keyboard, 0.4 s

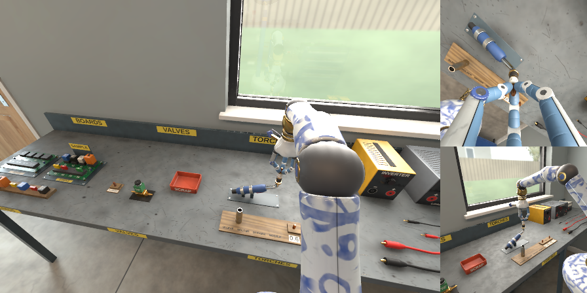R 240 513 528, 0 100 -2, 100 0 3, 4, tips 0 -11 146, 9 4 146, -8 6 146. Base. Camera 710, 0 60 80, 100 0 0

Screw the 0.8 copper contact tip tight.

> e22 x4 middle -2 -1 0
